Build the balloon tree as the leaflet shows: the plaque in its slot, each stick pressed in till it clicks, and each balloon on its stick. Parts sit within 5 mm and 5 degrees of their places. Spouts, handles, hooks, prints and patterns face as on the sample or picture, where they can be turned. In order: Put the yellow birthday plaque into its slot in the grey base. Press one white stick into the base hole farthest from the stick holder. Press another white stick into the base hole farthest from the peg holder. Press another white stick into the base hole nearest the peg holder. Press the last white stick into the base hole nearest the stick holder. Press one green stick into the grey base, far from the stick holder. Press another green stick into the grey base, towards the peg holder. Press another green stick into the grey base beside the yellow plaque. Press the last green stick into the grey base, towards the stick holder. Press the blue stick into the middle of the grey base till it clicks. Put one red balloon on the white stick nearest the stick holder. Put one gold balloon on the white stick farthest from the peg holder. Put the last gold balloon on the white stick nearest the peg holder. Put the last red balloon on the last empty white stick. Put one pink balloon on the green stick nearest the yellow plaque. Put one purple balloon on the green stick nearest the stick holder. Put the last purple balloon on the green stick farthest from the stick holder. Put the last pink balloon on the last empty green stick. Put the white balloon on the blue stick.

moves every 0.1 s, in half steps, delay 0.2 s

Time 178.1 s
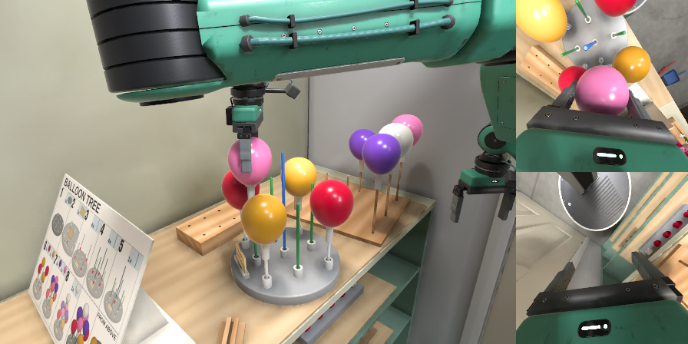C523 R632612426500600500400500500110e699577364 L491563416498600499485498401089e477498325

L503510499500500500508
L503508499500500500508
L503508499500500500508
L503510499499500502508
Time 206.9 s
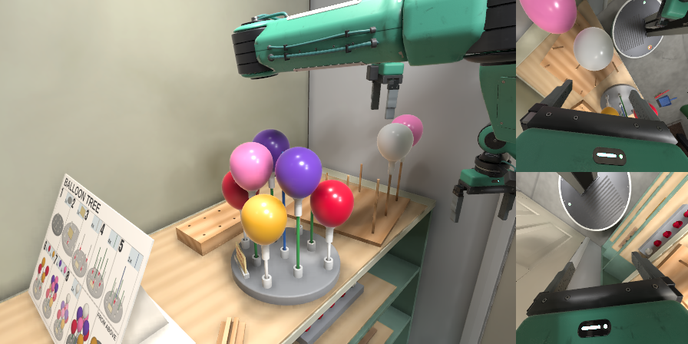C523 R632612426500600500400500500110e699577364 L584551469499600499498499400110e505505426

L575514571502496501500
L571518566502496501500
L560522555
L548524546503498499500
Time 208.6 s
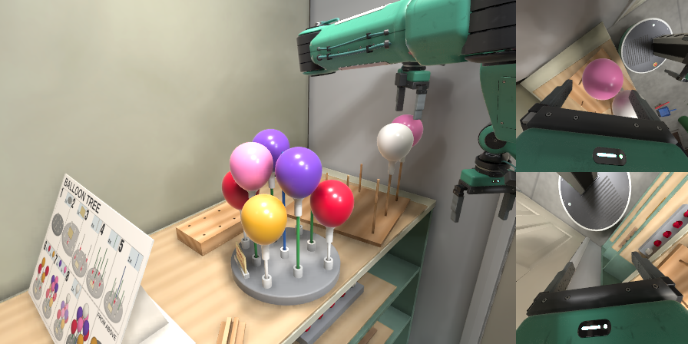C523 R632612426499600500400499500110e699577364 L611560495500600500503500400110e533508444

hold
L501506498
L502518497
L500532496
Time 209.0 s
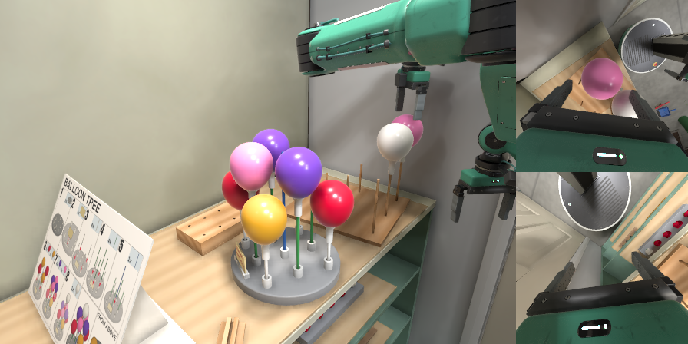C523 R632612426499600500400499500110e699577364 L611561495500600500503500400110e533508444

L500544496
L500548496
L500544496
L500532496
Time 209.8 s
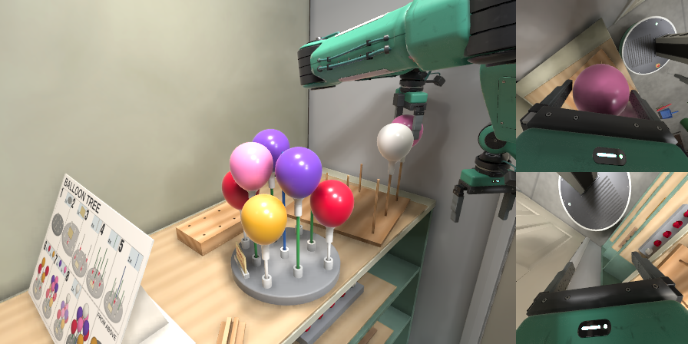C523 R632612426499600500400499500110e699577364 L611575494500600500503500400110e534516443

L499498497502500501476
hold
hold
hold
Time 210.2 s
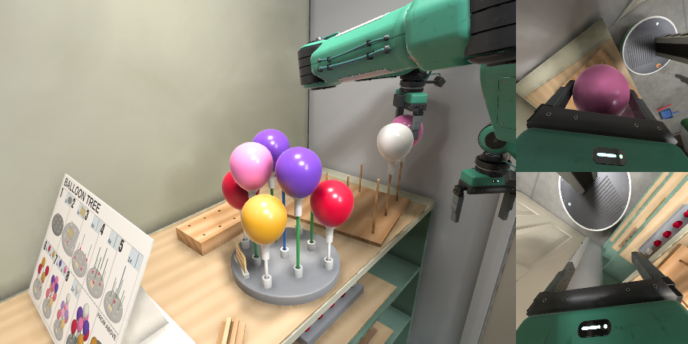C523 R632612426499600500400499500110e699577364 L611575494500600500503500400090e534515443

hold
L501498498500500500497
hold
hold
hold
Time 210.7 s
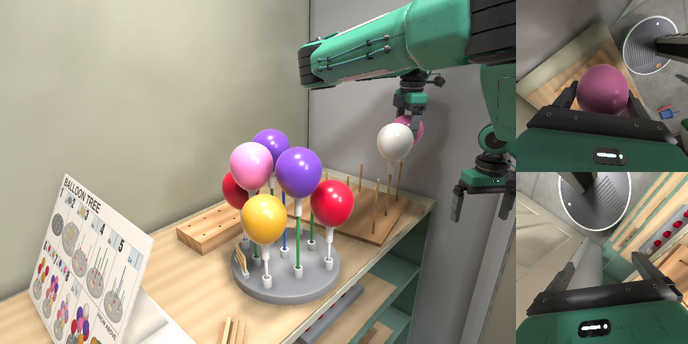C523 R632612426499600500400499500110e699577364 L611575494500600500503500400085e534515443

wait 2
L501492498500500500497
L501482498500500500508
L499470497
L499458497500500500508
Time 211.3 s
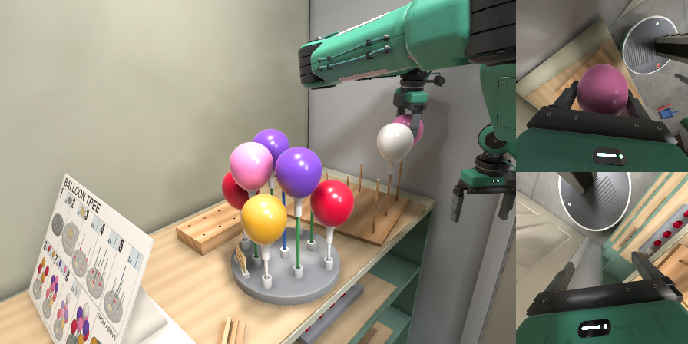C523 R632612426499600500400499500110e699577364 L611572494500600500503500400083e534514443

L493444496
L485432494500498500500
L474426490500496500500
L460422486500494500500
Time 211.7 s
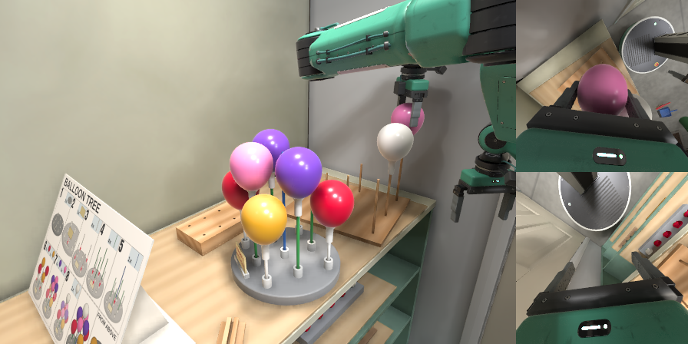C523 R632612426499600500400499500110e699577364 L609562494500600500503500400082e532508443

L446424481500494500500
L438428476500492500500
L429438471500492500500
L422452467500492500500
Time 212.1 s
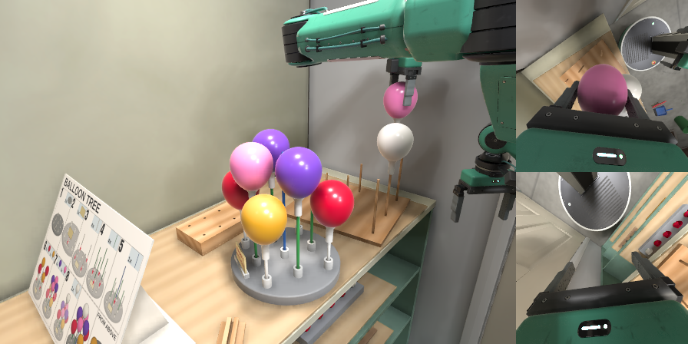C523 R632612426499600500400499500110e699577364 L598545490500600500508500400082e521500439

L416468461500490500500
L413484455499490502500
L411498449497492501500
L413508446498492499500
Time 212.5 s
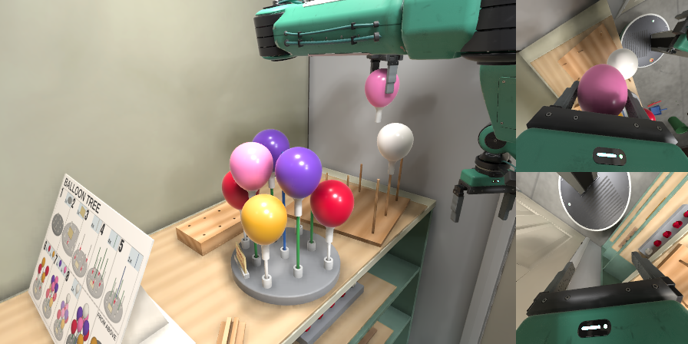C523 R632612426499600500400499500110e699577364 L580538483500600501515501401082e506497428

L416514441500492500500
L419518435499492502500
L423518433499492502500
L427516430500492500500
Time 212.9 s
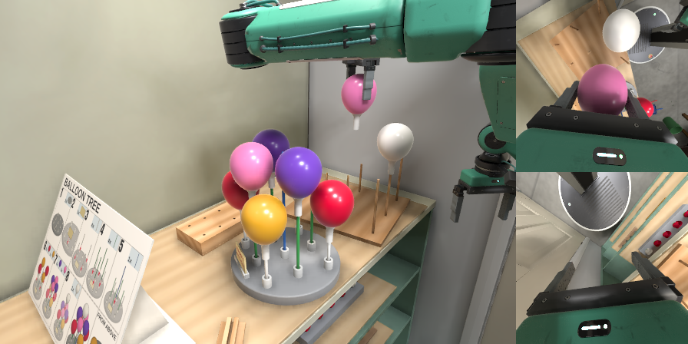C523 R632612426500600500400500500110e699577364 L559542468500600500522500402082e491499410

L432516426500490500500
L436518422499490502500
L440520420497492501500
L443524419498492499500
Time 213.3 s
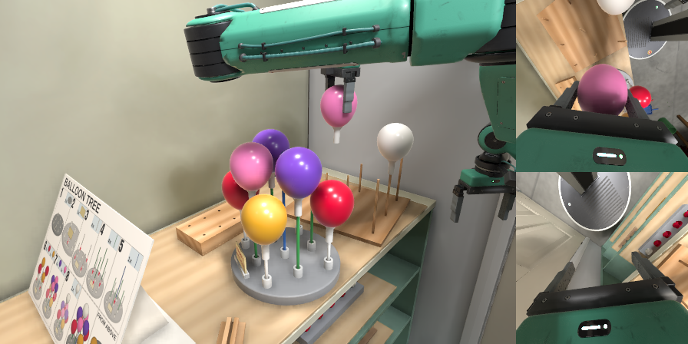C523 R632612426500600500400500500110e699577364 L545545454500600501528501404082e480502389

L449528420500492500500
L456530424499492502500
L467530437499492502500
L477526452
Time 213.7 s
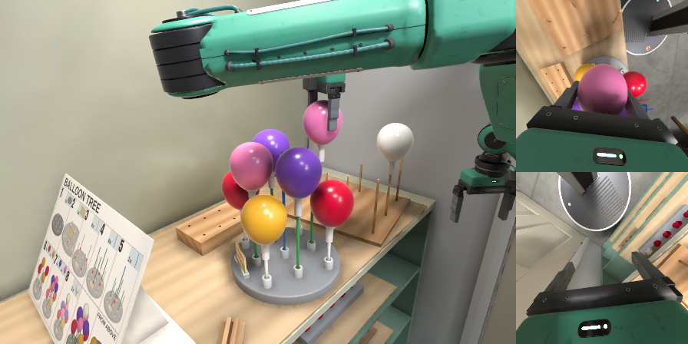C523 R632612426500600500400500500110e699577364 L532552437500600500534500406082e475504365

L486518469500498500500
L494512483500498500500
L498506492
hold
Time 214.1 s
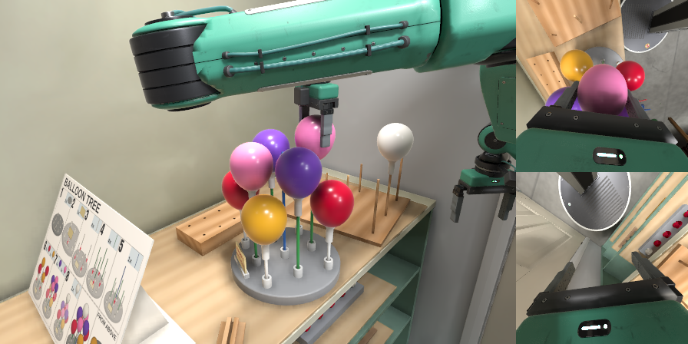C523 R632612426500600500400500500110e698577364 L528556429500600500536500407082e474505354

hold
L504498498
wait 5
L506496501
L508496502
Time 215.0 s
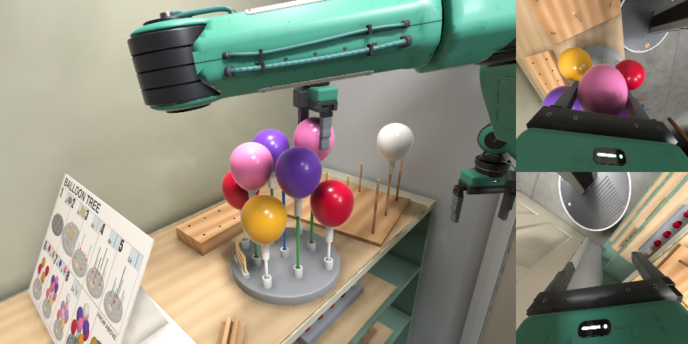C523 R632612426500600500400500500110e699577364 L528557429500600500536500407082e474505353

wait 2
L503498499
hold
L501502498
L500506496497500501500
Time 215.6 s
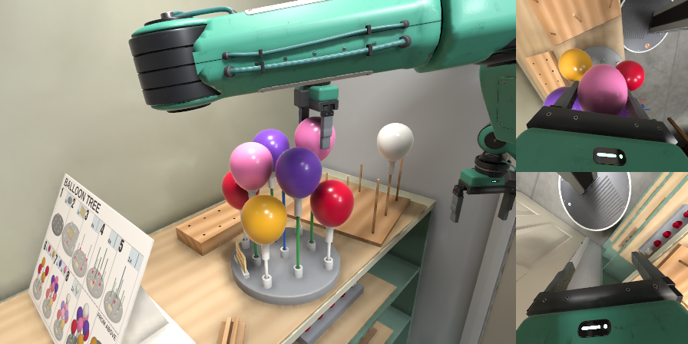C523 R632612426500600500400500500110e699577364 L528557429500600500536500407082e474505354

L501508494
L501508494499500502500
L502508497499500502500
L504506498
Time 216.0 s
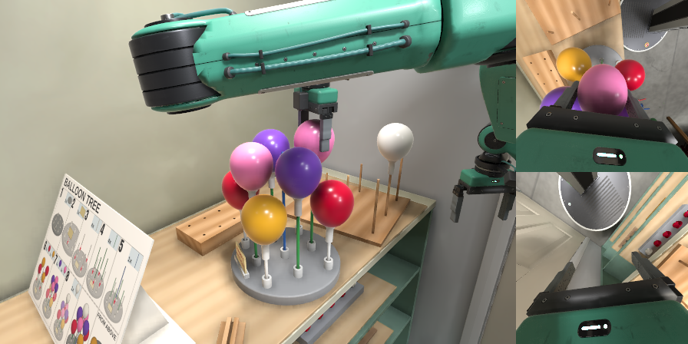C523 R632612426500600500400500500110e699577364 L528559428499600499536499407082e474506353

L503506499
L503508499
L503510499
L503510499
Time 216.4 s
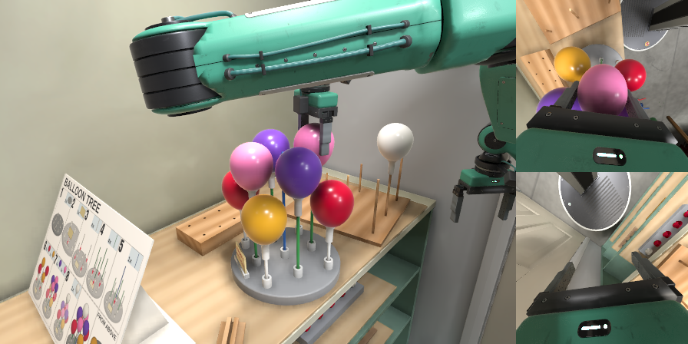C523 R632612426500600500400500500110e699577364 L528561428499600498536499407082e474506354

L503510499
L503510499
L503510499
L503510499
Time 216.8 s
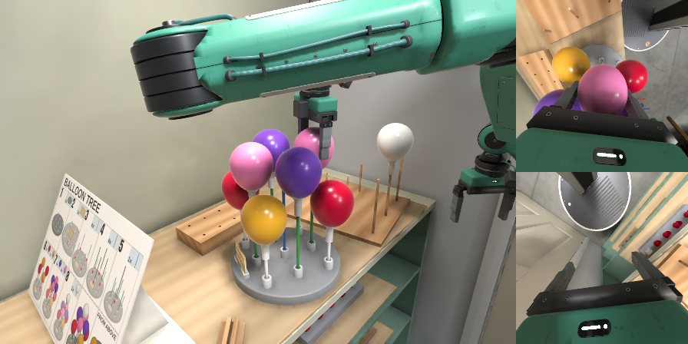C523 R632612426500600500400500500110e699577364 L528563428499600499536499407082e474507353

L503510499
L504510498
L504510498
L503510499
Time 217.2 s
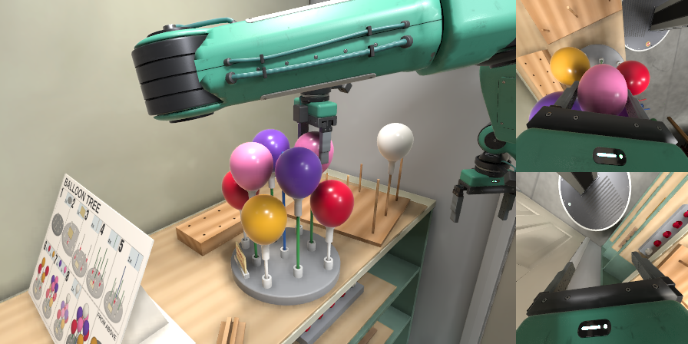C523 R632612426500600500400500500110e698577364 L528566428499600499536499407082e474508353

L503514499
L503498499
hold
hold
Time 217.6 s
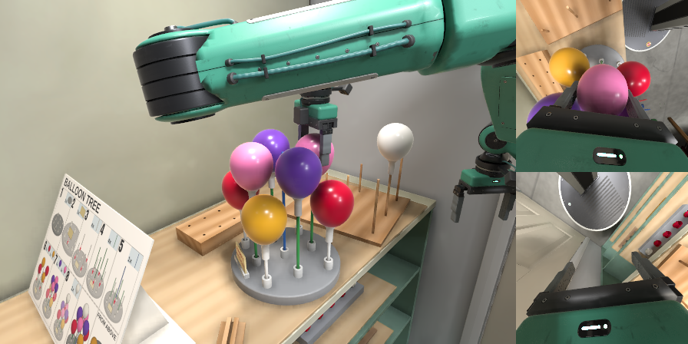C523 R632612426500600500400500500110e698577364 L528566428499600499536499407083e474509353

hold
hold
hold
L503498499500500500528
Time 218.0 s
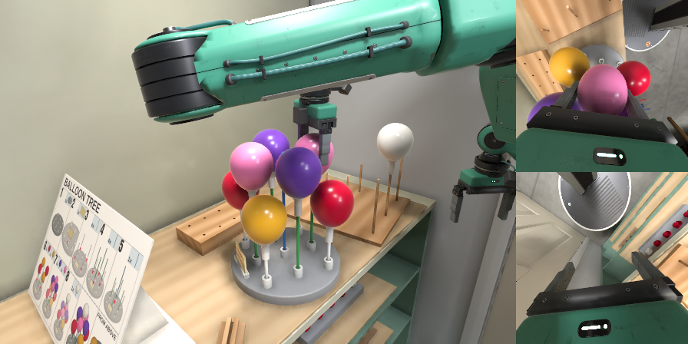C523 R632612426500600500400500500110e699577364 L528566428499600499536499407082e474509353

hold
hold
hold
L504496500
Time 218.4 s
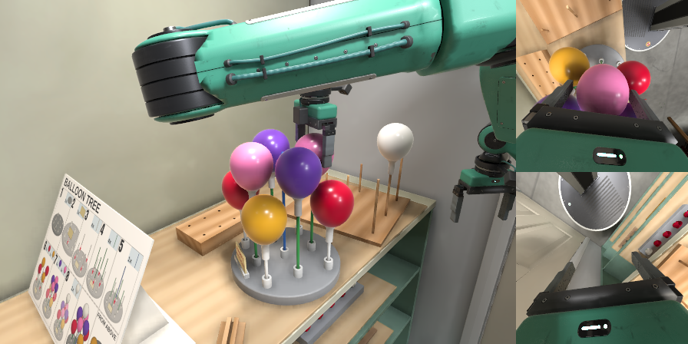C523 R632612426500600500400500500110e699577364 L528566428499600499536499407110e474509353

L504490500
L504480500
L506466501
L511454504
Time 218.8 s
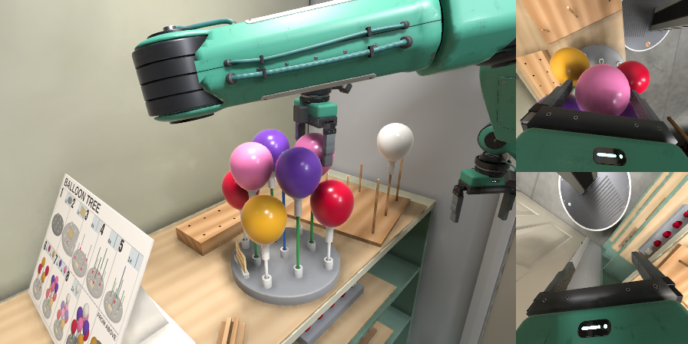C523 R632612426500600500400500500110e699577364 L528563428499600499536499407110e474508353

L523450513
L538452522
L555460534
L567474543
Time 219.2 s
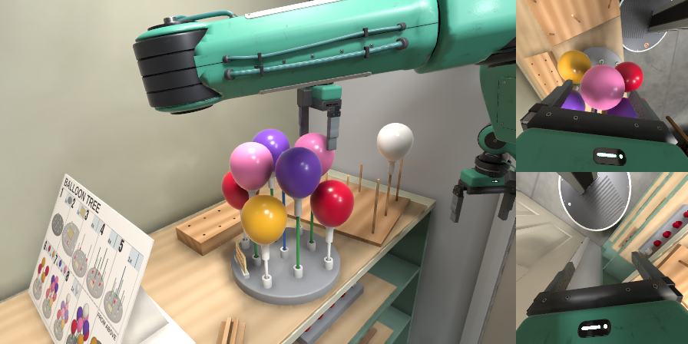C523 R632612426500600500400500500110e699577364 L534553432499600499536499407110e474506360

L579490552e520504606
L585500553e526508607
L588506555503500499500e537510609
L590508556
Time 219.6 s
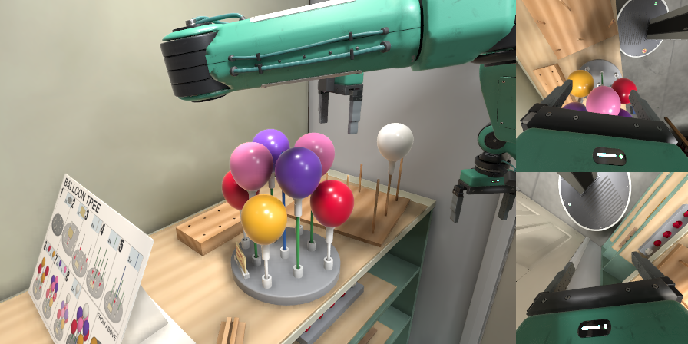C523 R632612426500600500400500500110e699577364 L548551441499600498536499407110e479507383

L588506555
L588508555
L588508555
L588508555501500498500
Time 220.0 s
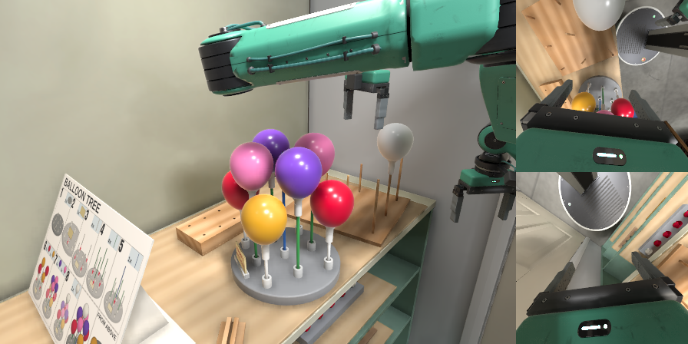C523 R632612426500600500400500500110e699577364 L567553454499600499536499407110e490509406

L583512552
L577516546
L565514540
L549512531503500499500
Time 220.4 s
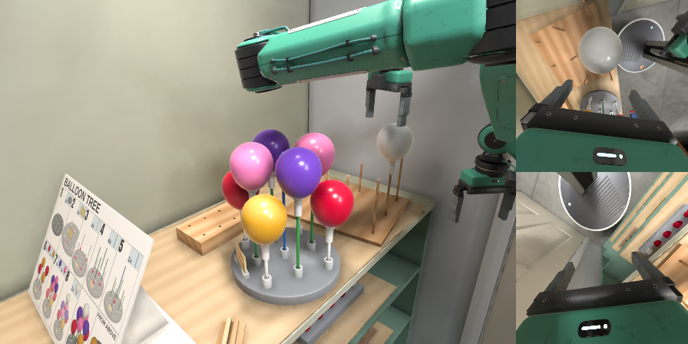C523 R632612426500600500400500500110e699577364 L585556466500600499537499407110e504512423

L531510518
L518508508
L508504502
hold
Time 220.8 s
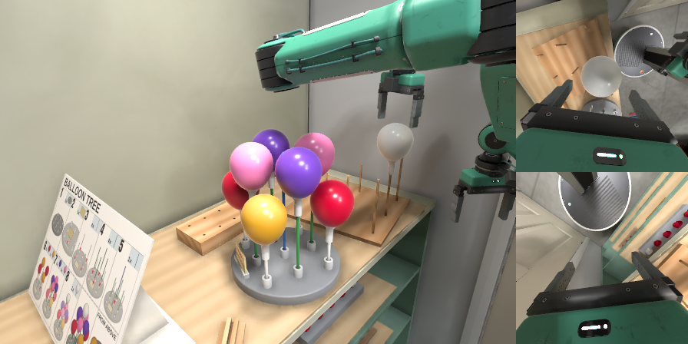C523 R632612426500600500400500500110e699577364 L594559471500600499536499407110e511513429

L503500499
hold
L501498498
hold
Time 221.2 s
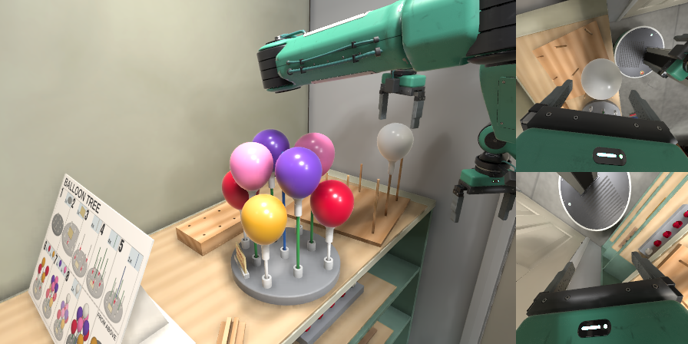C523 R632612426500600500400500500110e699577364 L594559471500600500537500407110e511513429

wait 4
L499500497
hold
hold
hold
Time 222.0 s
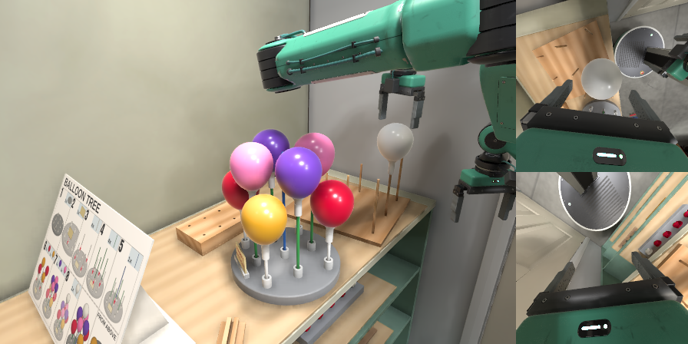C523 R632612426500600500400500500110e699577364 L593559471500600500536500407110e511513429

L501506498
L501518498
L501532498
L501544498
L501548498
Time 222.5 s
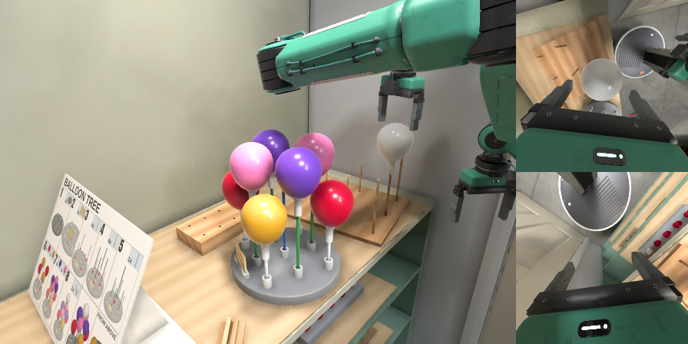C523 R632612426500600500400500500110e699577364 L593562471500600500537500407110e511516429

L501544498
L501532498
L501520498
hold
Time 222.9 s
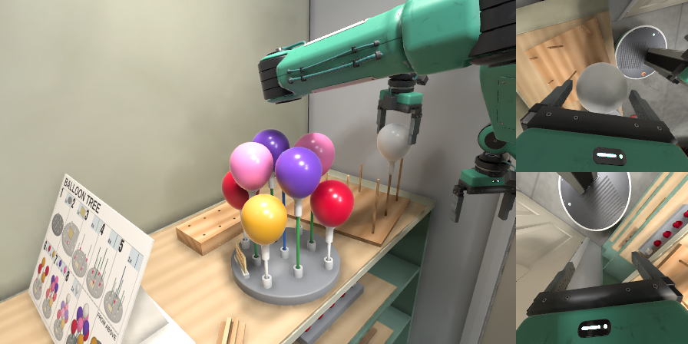C523 R632612426500600500400500500110e699577364 L593572471500600500536499407110e512520427

hold
L501498498500500500476
hold
hold
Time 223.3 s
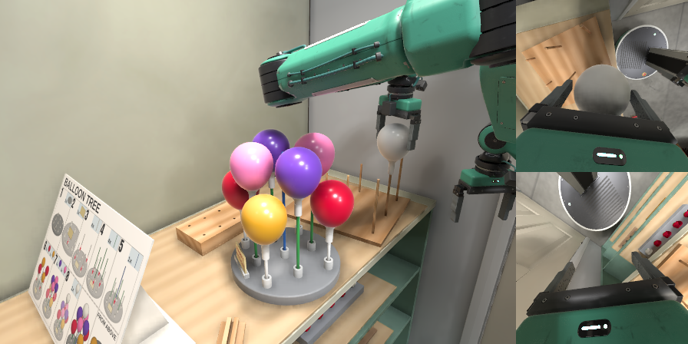C523 R632612426500600500400500500110e699577364 L593574472500600500537500407110e512521427

hold
hold
hold
hold
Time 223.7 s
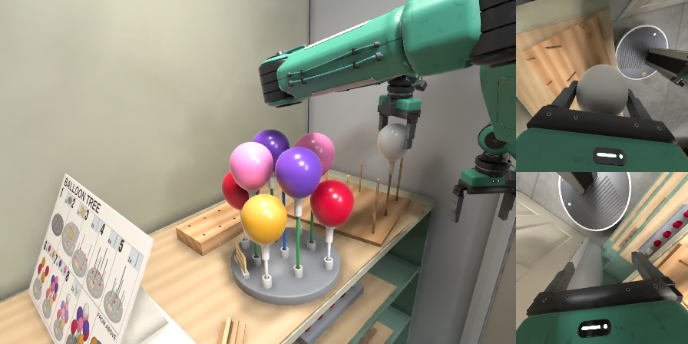C523 R632612426500600500400500500110e699577364 L593574472500600500537499407086e512521427

L502492497500500500497
L501484498500500500496
L501470498
L501458498
L493446492
